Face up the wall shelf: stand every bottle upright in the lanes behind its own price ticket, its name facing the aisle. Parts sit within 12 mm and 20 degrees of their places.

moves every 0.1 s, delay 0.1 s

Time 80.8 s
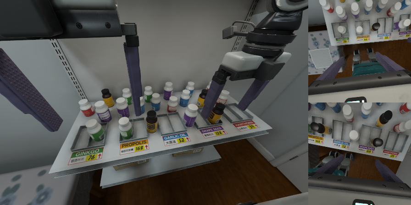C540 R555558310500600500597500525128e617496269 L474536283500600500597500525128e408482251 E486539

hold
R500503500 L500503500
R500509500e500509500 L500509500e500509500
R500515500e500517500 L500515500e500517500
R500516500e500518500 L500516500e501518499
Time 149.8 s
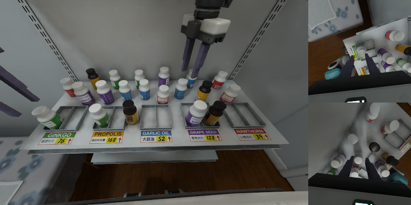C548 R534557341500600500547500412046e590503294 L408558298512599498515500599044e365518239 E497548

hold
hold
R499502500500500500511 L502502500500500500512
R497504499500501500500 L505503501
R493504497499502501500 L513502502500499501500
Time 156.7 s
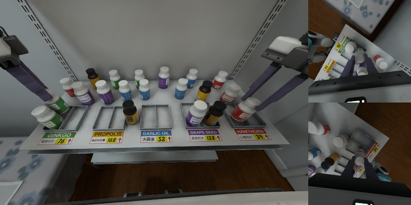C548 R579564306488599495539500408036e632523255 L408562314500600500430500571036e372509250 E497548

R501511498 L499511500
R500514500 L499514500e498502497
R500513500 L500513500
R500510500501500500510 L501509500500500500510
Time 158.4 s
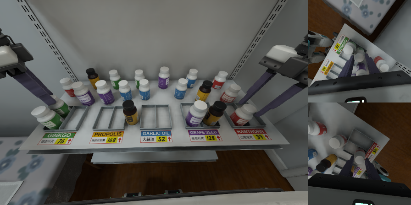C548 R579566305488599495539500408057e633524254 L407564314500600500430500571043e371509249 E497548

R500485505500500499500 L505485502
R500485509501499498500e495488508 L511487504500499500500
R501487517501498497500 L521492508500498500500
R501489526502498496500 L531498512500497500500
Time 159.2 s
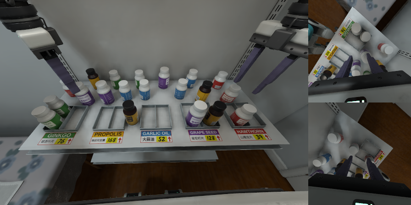C548 R580558328502600500544499410057e622513271 L433559324499600500424500565055e387498266 E497548

R502501552506496490500 L555500521500494499500
R502501549506496490500 L553500520501494500500
R502503543506496492500e477493521 L547501518501495500500
R502506536505497493500e482495515 L541502515501496499500
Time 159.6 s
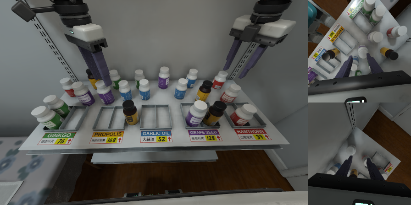C548 R581559349515599508550499413057e610509282 L456559333499600499419500558055e405494279 E497548

R502509527504498495500 L531505511501497499500
R501512519503498497500 L521507509
R500509511 L512506506500499499500
R500504505501499499500 L506503503
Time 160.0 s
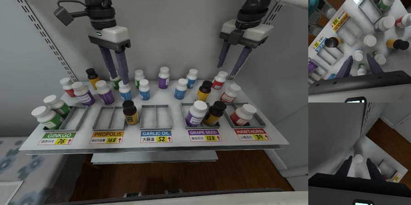C548 R581563358520597512552500414057e606510287 L467562337500600499417500556055e413495284 E497548

R500501502 L502501500
hold
hold
hold
R500508500 L500508500
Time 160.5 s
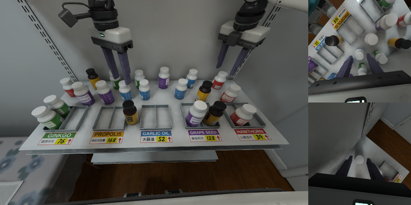C548 R581563358520597512552500415057e606510287 L467562337500600500417501555055e414495284 E497548

R500517500 L500515500
R500518500 L500516501
R500514500 L500512500
R500507500 L500507499
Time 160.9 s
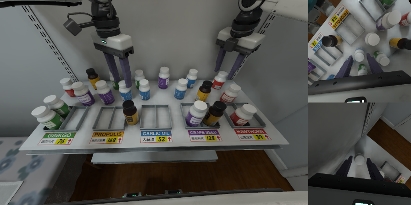C548 R581569358520597512552500415057e607513287 L467567337500600500417500556055e413497285 E497548

hold
hold
R500500499500501500460 L500500500501500500460
R500500499500501500460 L500500500501500500460
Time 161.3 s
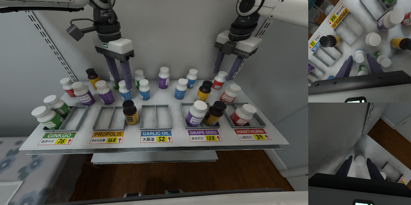C548 R581571358520597512552500415057e607514287 L467569337500600500417500555055e413498285 E497548

R500500500500500500460 L499500500500500500460
hold
R500500500500500500460 L500500500
R500500500500500500462 L500500500500500501463
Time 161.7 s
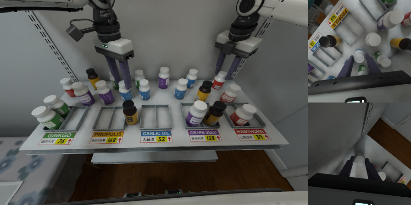C548 R581571358520597512552500414038e608514287 L467569337500600500417500555037e412498285 E497548

R500499500 L500499500
R500493500 L500493500500500500500
R500487500 L500487500
R500483500 L500483500
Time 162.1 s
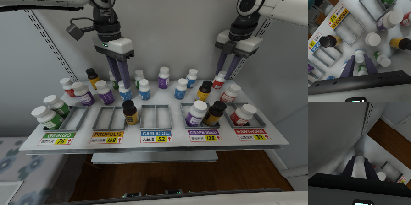C548 R581569358520597512552500414036e607513287 L467567337500600500417500555036e413497285 E497548

R500482500 L501482500
R500488500 L501488500
hold
hold
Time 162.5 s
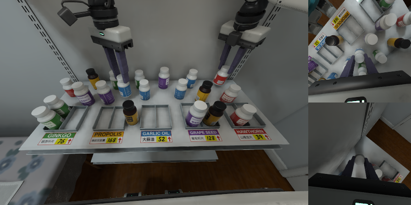C548 R581563358520597512552500414036e606511287 L467561337500600500417500555036e414495284 E497548

hold
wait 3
R500500499
hold
hold
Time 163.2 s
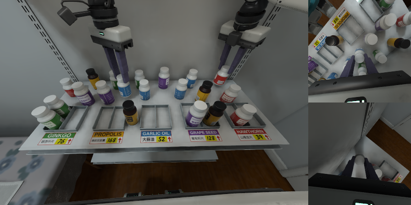C548 R581563358520597512552500414036e606511287 L467561337500600500417500555036e414495284 E497548

hold
R501500500500498500500 L500500500500503500500
R502500499500496500500 L501500499500509500500e501498499
R504500496500490500500e509499491 L503500497500520500500
R507499493500482500500e515500486 L505499495500531500500
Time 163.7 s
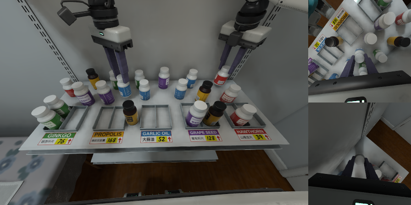C548 R581563358520597513554500416036e607511286 L468561337500600500420500561036e414495284 E497548

R511499489500475500500e522505481 L508499491500538500500
R515500486500470500500e527509475 L512500488500542500500
R519500481500468500500e529511470 L516500485500544500500
R522500476499467500500 L519500481499545500500
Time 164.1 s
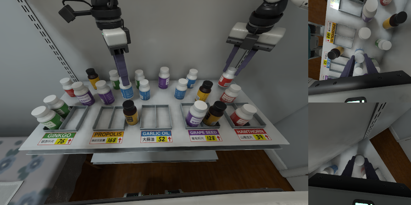C548 R587563352513597521584500446036e620514275 L472561332500600500472500596036e414497285 E497548

R521500473499466500500 L523499479499545500500
R519500471499466500500 L526500478500544500500
R515500470499466500500 L528500476500544500500e511501505
R510499469500466500500 L529500476500544500500e514501505
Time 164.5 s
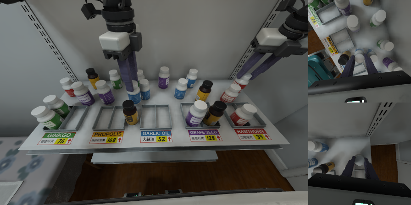C548 R596563340501597524600500494036e630522259 L482561323500600500539500592036e417498287 E497548

R505499466500466500500 L529500477499545500500e516503506
R501500464499466500500 L528500478499545500500
R497500463499466500500 L526500480500544499500
R494500464499467500500 L524500482500544499500
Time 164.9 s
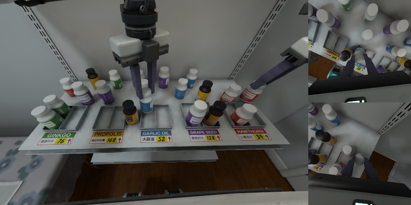C548 R598563325489597522590500545036e635528247 L495561313500600500588500547036e425500291 E497548

R493500467500467500500 L521500484499544500500
R494500471500466500500 L518500486500544500500e516505505
R495500477499466500500 L515500489500545500500e512504504
R495500482499468500500 L512500491500544500500
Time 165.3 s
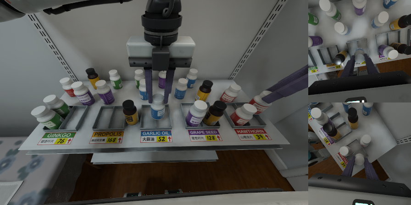C548 R595563313481597515561500579036e636532242 L503561307500600500599500489036e430502293 E497548

R496501486500473500500 L508501494500541500500
R498502490500479500500 L506502496500536500500
R499503494500487500500 L504503497500524500500
R499506498500494500500 L502506499500512500500
